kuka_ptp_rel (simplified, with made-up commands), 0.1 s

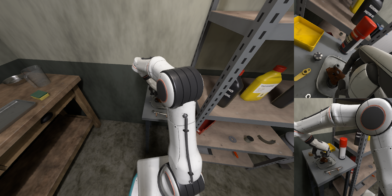R joints -12 21 91 -65 111 96, 575 -13 70, 1 0 -100, -42 -91 0, 9, tips 24 45 154, 25 88 156, 9 62 104, -14 57 93, -30 56 84. Torso joints 477. Base. Camera 23 146 616, 70 -9 -70, -13 -99 0

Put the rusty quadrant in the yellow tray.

PTP_REL {A1 -0.03, A2 -0.02, A3 0.08, A4 -0.03, A5 -0.05, A6 0.10}
GRIP(8.6)
SET_index({index_x 0.3, index_y 1.4, index_z 1.3})
SET_middle({middle_x 0.1, middle_y -0.1, middle_z 1.5})
SET_ring({ring_x 0.2, ring_y -0.1, ring_z 1.2})
